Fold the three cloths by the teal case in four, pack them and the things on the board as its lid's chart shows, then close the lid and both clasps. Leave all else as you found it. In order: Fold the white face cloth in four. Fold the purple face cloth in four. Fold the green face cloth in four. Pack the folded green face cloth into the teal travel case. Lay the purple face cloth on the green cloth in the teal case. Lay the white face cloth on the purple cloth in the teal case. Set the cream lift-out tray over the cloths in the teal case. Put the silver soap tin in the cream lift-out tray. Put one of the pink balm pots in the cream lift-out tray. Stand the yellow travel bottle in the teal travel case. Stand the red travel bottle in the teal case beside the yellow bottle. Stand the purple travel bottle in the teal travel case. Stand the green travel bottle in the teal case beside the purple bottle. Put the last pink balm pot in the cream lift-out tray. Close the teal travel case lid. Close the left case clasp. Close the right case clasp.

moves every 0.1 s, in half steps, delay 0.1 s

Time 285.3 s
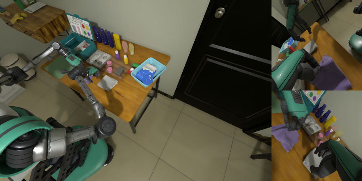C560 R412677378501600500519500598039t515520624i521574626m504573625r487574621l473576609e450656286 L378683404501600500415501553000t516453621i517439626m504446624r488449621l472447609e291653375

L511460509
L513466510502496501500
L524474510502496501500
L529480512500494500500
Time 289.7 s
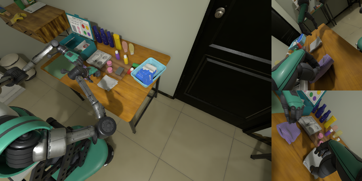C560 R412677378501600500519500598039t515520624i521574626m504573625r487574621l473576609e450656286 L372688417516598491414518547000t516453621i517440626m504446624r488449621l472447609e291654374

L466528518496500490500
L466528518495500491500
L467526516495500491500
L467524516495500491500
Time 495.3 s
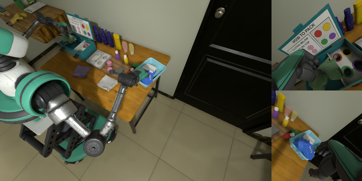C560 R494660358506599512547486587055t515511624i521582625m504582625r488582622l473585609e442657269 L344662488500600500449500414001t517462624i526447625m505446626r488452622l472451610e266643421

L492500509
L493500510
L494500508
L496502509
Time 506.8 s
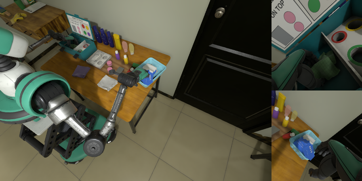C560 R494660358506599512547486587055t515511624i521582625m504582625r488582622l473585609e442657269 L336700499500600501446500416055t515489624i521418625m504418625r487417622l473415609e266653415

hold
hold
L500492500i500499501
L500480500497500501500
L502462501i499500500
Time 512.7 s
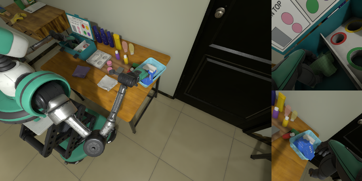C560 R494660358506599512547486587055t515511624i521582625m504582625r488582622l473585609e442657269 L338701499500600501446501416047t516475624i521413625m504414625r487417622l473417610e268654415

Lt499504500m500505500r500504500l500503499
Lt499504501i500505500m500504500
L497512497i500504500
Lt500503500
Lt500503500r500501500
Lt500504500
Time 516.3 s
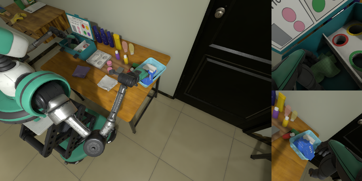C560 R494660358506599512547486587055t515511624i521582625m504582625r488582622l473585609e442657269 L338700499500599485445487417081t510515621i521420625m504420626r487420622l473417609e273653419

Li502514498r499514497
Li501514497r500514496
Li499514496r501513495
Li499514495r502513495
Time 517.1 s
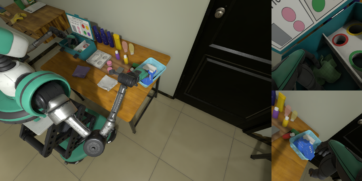C560 R494660358506599512547486587055t515511624i521582625m504582625r488582622l473585609e442657269 L338700499500599484445487417064t510515621i521451618m504423625r489452611l473417609e273653419

Li499510495r501507496
hold
Li499503498
Lr500501500
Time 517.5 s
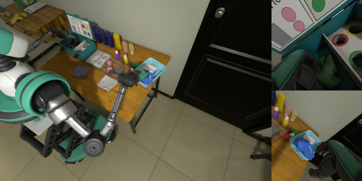C560 R494660358506599512547486587055t515511624i521582625m504582625r488582622l473585609e442657269 L338700499500599484445487417058t510515621i520461613m504423625r490461606l473417609e273653419

hold
hold
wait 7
L498492499502500501500
L499480497504500502500
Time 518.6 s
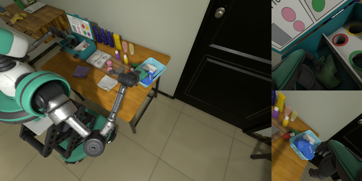C560 R494660358506599512547486587055t515511624i521582625m504582625r488582622l473585609e442657269 L338700499500599484445487417059t510516621i520461612m504423625r490461606l473417609e273653419

L501466498508500501500
L501456498513500501500
L499450497513498501500
L496450498511500500500
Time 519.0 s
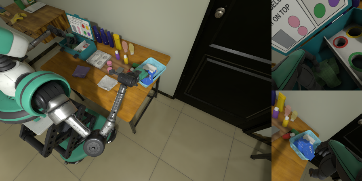C560 R494660358506599512547486587055t515511624i521582625m504582625r488582622l473585609e442657269 L337693499499600491446492416058t510516621i520462612m504423625r490461606l473417609e270651419

L494452498509500499500
L490454498509500499500
L491462496507500499500
L491472496
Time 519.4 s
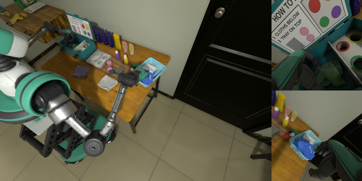C560 R494660358506599512547486587055t515511624i521582625m504582625r488582622l473585609e442657269 L336684499499600497446497416058t510516621i520462612m504423625r490461606l473417609e267649418

L494486498503500499500
hold
L500500500
hold
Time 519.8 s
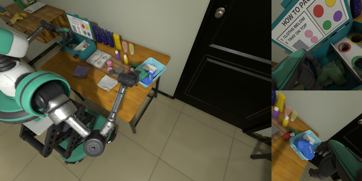C560 R494660358506599512547486587055t515511624i521582625m504582625r488582622l473585609e442657269 L335680499500600500446500416058t510516621i520462612m504423625r490461606l473417609e264647418

L500498500t505488503i502480511m500503500r498481511l500504500
L493494501t505483504i501469514m500505500r498469515l500509500
L482486501t504481503m500505500l500506500
L471478501t501486501m500505500l500506500
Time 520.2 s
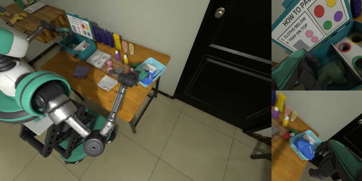C560 R494660358506599512547486587055t515511624i521582625m504582625r488582622l473585609e442657269 L334680499500600500446500416055t514503624i522438624m504427625r488439619l473423609e264647418

L465472500500502500500t500490500l500504500
L462470501t500490500
L462472501t500488500
L469476502t500486500
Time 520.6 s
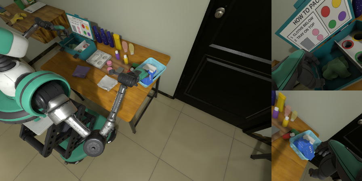C560 R494660358506599512547486587055t515511624i521582625m504582625r488582622l473585609e442657269 L326673499500600500445500416041t515487625i521431626m504431625r488431621l473428609e259643416

L476482501t500494499i500502499m500501499
L487490501t501487497i500507498m500504499
Lt500497500i500500499m500501500
Li500497501m500499501
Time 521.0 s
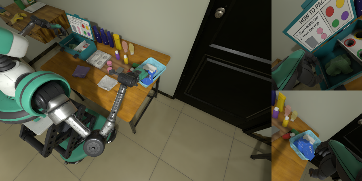C560 R494660358506599512547486587055t515511624i521582625m504582625r488582622l473585609e442657269 L323671499500600500445500416026t515475623i521435624m504433625r488431621l473428609e257641415

hold
L503500499t500503500i500495501m500496500r500497500l500498500
L515502495t500508500i500491500m500491500r500491500l500492500
L531504489t500509500i500491500m500491500r500491500l500491500
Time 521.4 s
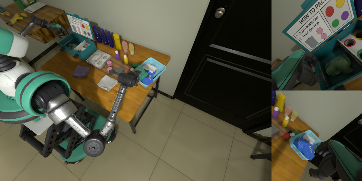C560 R494660358506599512547486587055t515511624i521582625m504582625r488582622l473585609e442657269 L324671499500600500445500416036t515479625i521427626m504428625r488427621l472425609e258642416

L548512484
L556520480m500497500
L555528482r500499500
L546532485
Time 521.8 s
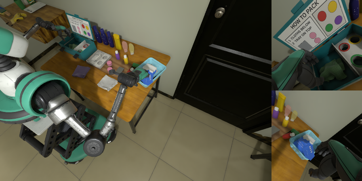C560 R494660358506599512547486587055t515511624i521582625m504582625r488582622l473585609e442657269 L333674496500600500445499416049t515485625i521421626m504421626r488421621l472419609e261644417

L533540488
L524546490
L517556492
L511562494
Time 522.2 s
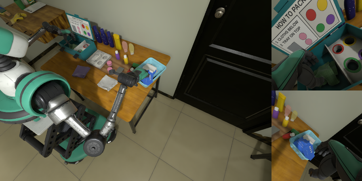C560 R494660358506599512547486587055t515511624i521582625m504582625r488582622l473585609e442657269 L340683494500600500445499416049t515485625i521421626m504421626r488421621l472419609e265649417

L504566495
L501562498
L498548499
L500536500
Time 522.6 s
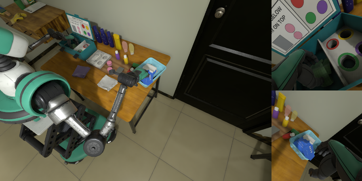C560 R494660358506599512547486587055t515511624i521582625m504582625r488582622l473585609e442657269 L341696493500600499445499416049t515485625i521421626m504421626r488421621l472419609e266653415

L500520500
hold
hold
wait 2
L500500500
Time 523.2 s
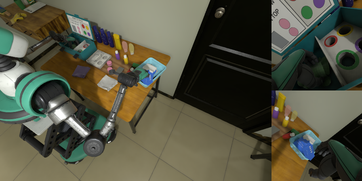C560 R494660358506599512547486587055t515511624i521582625m504582625r488582622l473585609e442657269 L341700493500600500446500416049t515485625i521421626m504421625r488421621l472419609e266655414

L500502500
hold
L500504500
hold
hold
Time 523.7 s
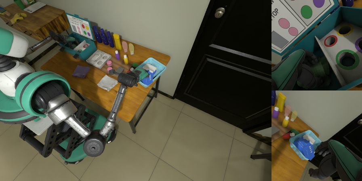C560 R494660358506599512547486587055t515511624i521582625m504582625r488582622l473585609e442657269 L341700493500600500446500416049t515485625i521421626m504421625r488421621l472419609e266655414

L498504499
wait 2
L500502500500500500500
L500502500503500499500
L498504499505500498500i500500499
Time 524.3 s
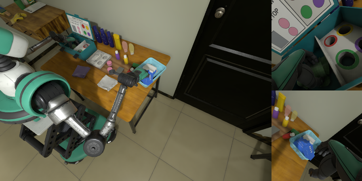C560 R494660358506599512547486587055t515511624i521582625m504582625r488582622l473585609e442657269 L341700493500600500446500416049t515485625i521421626m504421625r488421621l472419609e266655414

L498504499503500497500
L500502500
L500502500
hold
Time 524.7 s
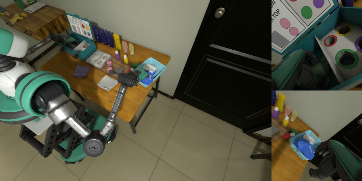C560 R494660358506599512547486587055t515511624i521582625m504582625r488582622l473585609e442657269 L341701493502600503446503416049t515485625i521421625m504421625r488421621l472419609e265655413

Li500500501
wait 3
L500502500502500501500t500500499
L500504500503500499500
hold
Lm501499500
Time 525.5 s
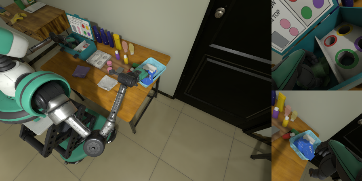C560 R494660358506599512547486587055t515511624i521582625m504582625r488582622l473585609e442657269 L341701493502600504446505416049t515485624i521422626m504421625r488421621l472419609e264655412

L500502500t501499500i501499500
Lt501499501
hold
hold
Lm499499500
hold
Li499500500m499500501
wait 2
L500504500
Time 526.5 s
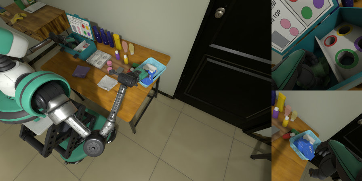C560 R494660358506599512547486587055t515511624i521582625m504582625r488582622l473585609e442657269 L341701493503600504446505416049t515485625i521421625m504421626r488421621l472419609e264655412

hold
Lt500501500i500500499m500499500
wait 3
Li500500501
Li500499501m500498501r500499500l500499500
Lt500508499i500494500m500492500r500493500l500494500
L501504503t500515499i500486500m501485500r500488500l501492500
L502504505t501521499i500481499m501479499r500486500l501490499
L502502505t501519499m501482499
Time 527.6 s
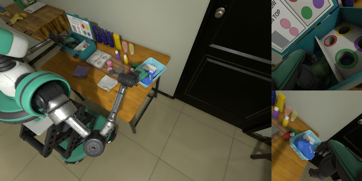C560 R494660358506599512547486587055t515511624i521582625m504582625r488582622l473585609e442657269 L341701493502600504446505416060t515490624i521415625m504415625r488414622l472412609e265655412

L501502503t501517499i500496500m500495500r500495500l499494498
L502502501t500512498i500502500m499504500
L504502502i500503501
L503502503t500502499
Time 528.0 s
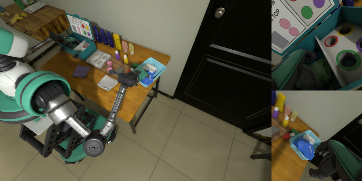C560 R494660358506599512547486587055t515511624i521582625m504582625r488582622l473585609e442657269 L342701494502600504446504416092t515509624i521403625m504402625r488405622l472405607e266655413

L503502503t500499500
L501502503t501496501
L502502505t501493502
Lt500492502
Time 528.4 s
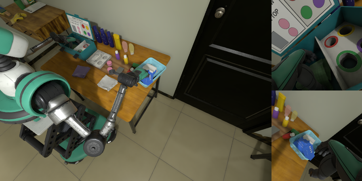C560 R494660358506599512547486587055t515511624i521582625m504582625r488582622l473585609e442657269 L342701494502600503446504416091t515511623i521405626m504405625r488405622l472404607e267656413

L503502503t500491502
Lt500489501
Lt500489501
Lt500489501
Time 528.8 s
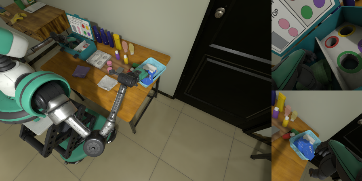C560 R494660358506599512547486587055t515511624i521582625m504582625r488582622l473585609e442657269 L342701495502600503446504416086t515506623i521405626m504405625r488405622l472404607e267656414

Lt501490501
hold
Lt501492501
Lt501492501
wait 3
L501494503t501492501i500502500m500504501r500503500l500503501
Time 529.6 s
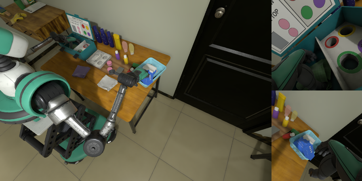C560 R494660358506599512547486587055t515511624i521582625m504582625r488582622l473585609e442657269 L342701495502600503446504416081t515501624i521405626m504405625r488405622l472404607e267656414

L501484503500500500500t501488501i500508500m500510501r500509500l500508502
L499470502497500501500t500488500i500511500m500512500r500512500l500512502
L497460501497500503500t500491500i500511500m500512500r500512500l500511500
L492460503t500493500i500511500m500505500r500506500
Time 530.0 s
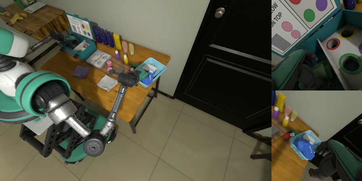C560 R494660358506599512547486587055t515511624i521582625m504582625r488582622l473585609e442657269 L342697495501600502446502416059t515488625i521414626m504415625r488415622l473416610e267655414

L487464505t500498500i500504500m500505500r500505500l500501499
L476468511t500498500i500505500m500504500r500504500l499500500
L470472515t500498499i500502499m500503499r500507500l500504500
L470480514t500489498i500507499m500504499r500506500l500505500
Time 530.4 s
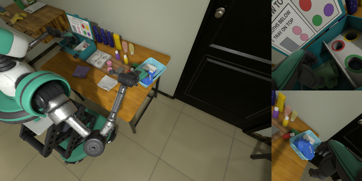C560 R494660358506599512547486587055t515511624i521582625m504582625r488582622l473585609e442657269 L338689497500600501446501416046t515484625i521423625m504422625r488423622l472421609e265651416

L476486511t500498500i500502500m500501500r500499500l500499500
L486492507t500502500i500499500r500497500l500497500
hold
hold
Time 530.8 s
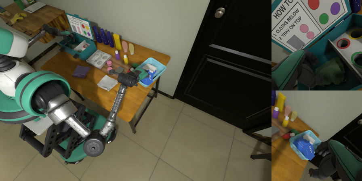C560 R494660358506599512547486587055t515511624i521582625m504582625r488582622l473585609e442657269 L334687499501600501445501416042t515481624i521424625m504424625r488423622l472421609e264650416

hold
L501508498t500497500i500502500m500503500r500503500l500503500
L499518497498500499500t500496500i500504500m500504500r500505500l500504500
L499528497r500504500
L499534497t500493499
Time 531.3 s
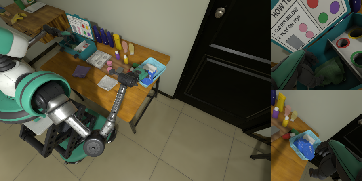C560 R494660358506599512547486587055t515511624i521582625m504582625r488582622l473585609e442657269 L334689499501600501446501416040t515481624i521425625m504426625r488425622l472423609e264650415

L499540497499500502500t500499500
L501540498t500496500i500502500m500502500
L501532498t501489498i500507499m500504499r500503500l500504500
L500522500t500502500i500500501m500499500r500501500l501500500
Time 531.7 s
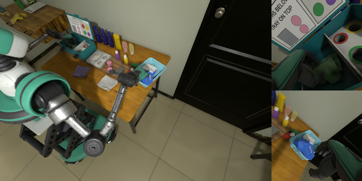C560 R494660358506599512547486587055t515511624i521582625m504582625r488582622l473585609e442657269 L335698498500600500445500416032t515476624i521428625m504428625r488427622l472425609e265653414

L498512499i500498501m500498500r500499500l500499500
Ll500498500
L500500500498500499500r500499500
Lt500501501
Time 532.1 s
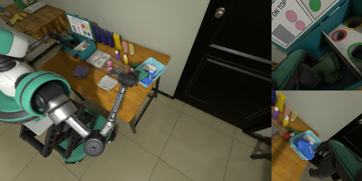C560 R494660358506599512547486587055t515511624i521582625m504582625r488582622l473585609e442657269 L334700498500600500446500416034t515477624i521429626m504427625r488427622l472425609e265653414

hold
hold
hold
L501502498i501499500
L501504498i501499499
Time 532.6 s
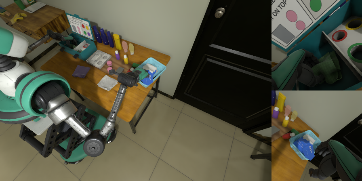C560 R494660358506599512547486587055t515511624i521582625m504582625r488582622l473585609e442657269 L334700498500600499446500416036t515478625i521428626m504427625r488427622l472425609e265653414

L500504500
L500504500i500499500
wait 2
Lt500498500m500500501r500501500l500501500
Lt500494500i500504501m500504501r500505500l500505500
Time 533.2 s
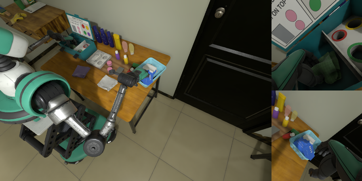C560 R494660358506599512547486587055t515511624i521582625m504582625r488582622l473585609e442657269 L334700498501600500446500416036t515478625i521428625m504428625r488427622l472425609e265654414

Li500504500
Lt500495500i500505500m500505500r500505500l500505500
Lt500495500i500506500m500506500r500505500l500505500
Lt500495500m500506500r500505500l500505500
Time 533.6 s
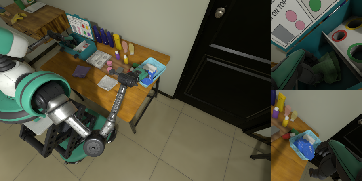C560 R494660358506599512547486587055t515511624i521582625m504582625r488582622l473585609e442657269 L335700498501600500446500416026t515472625i521432625m504432626r488433622l472431609e265654414

Lt500495500i500506500m500506500r500505500l500505500
L498504499499500502500t500495500i500507500m500506500r500505500l500505500
Lt500495499i500507499m500506499r500505500l500505500
Lt500495499i500508499m500506499r500505500l501505500
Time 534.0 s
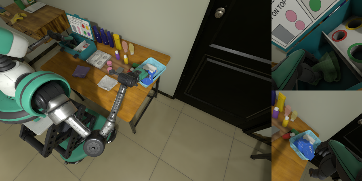C560 R494660358506599512547486587055t515511624i521582625m504582625r488582622l473585609e442657269 L335700498500600500446500416014t515467625i521438626m504439626r488439622l472437609e265654414

Lt500495499i500507499m500506499r500505500l501505500
L499504497t500496500i500506500m500506500r500506500l500505500
Lt500496500i500506500m500506500r500506500l500505500
Lt500495500i500507499m500507499r500506500l500505500
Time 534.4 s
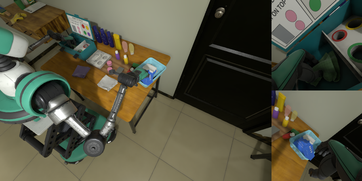C560 R494660358506599512547486587055t515511624i521582625m504582625r488582622l473585609e442657269 L335700498500600500446500416007t515465625i521443627m504443627r488446622l472444609e265654414

Lt500493499i500508498m500502498r500506499l500505500
Lt501487496i499509497m501506497r500505499l500505500
Lt502473490i498516494m501510496
Lt504463481i498523490m501513494
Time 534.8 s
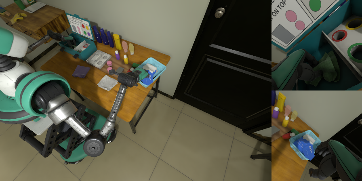C560 R494660358506599512547486587055t515511624i521582625m504582625r488582622l473585609e442657269 L335700498500600500446500416005t515464625i521444627m504444626r487451622l472450609e265654414

Lt504463481m501513494
Li499524489
hold
L499504497
L499504497
L499506497
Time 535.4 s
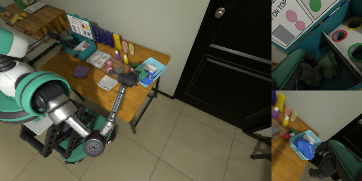C560 R494660358506599512547486587055t515511624i521582625m504582625r488582622l473585609e442657269 L335700498500600500446500416002t516461625i521444627m504445626r487451622l472451609e265654414

hold
hold
L499504497
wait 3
L499506497
hold
L499504497
hold
hold
L499506497
hold
hold
L499498497
L499490497
L499480497
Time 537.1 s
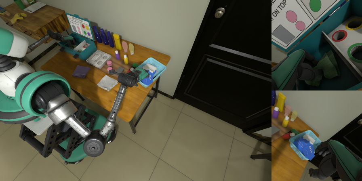C560 R494660358506599512547486587055t515511624i521582625m504582625r488582622l473585609e442657269 L335700498500600500446500416001t516461625i521444627m504446626r487451622l472451609e265653414

L501470498
L500466500
L500464500
L500464500
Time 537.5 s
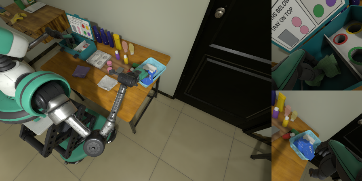C560 R494660358506599512547486587055t515511624i521582625m504582625r488582622l473585609e442657269 L334694498500600500446499416001t516461625i521444627m504446626r487451622l472451609e265652415

L503468499
L501474498
L501480498
L500488500
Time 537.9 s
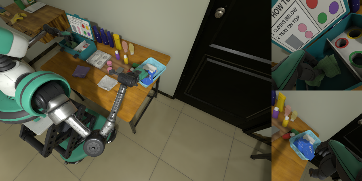C560 R494660358506599512547486587055t515511624i521582625m504582625r488582622l473585609e442657269 L335688498500600500446500416001t516461625i521444627m504446626r487451622l472451609e264650416

hold
hold
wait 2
L500476500
L501450498
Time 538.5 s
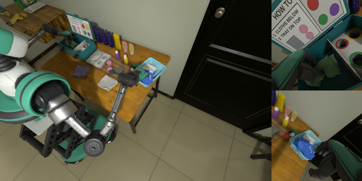C560 R494660358506599512547486587055t515511624i521582625m504582625r488582622l473585609e442657269 L335687498500600499446500416001t516461625i521444627m504446626r487451622l472451609e264650416

L500424496
L501414492
L503426488500506500500
L505448483500514500500
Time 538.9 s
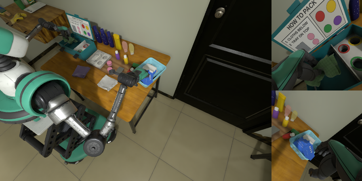C560 R494660358506599512547486587055t515511624i521582625m504582625r488582622l473585609e442657269 L335673497500600500446500416001t516461625i521444627m504446626r487451622l472451609e264646418

L505468474500524500500
L507476464500534500500
L512484451498538499500
L515486443498538499500
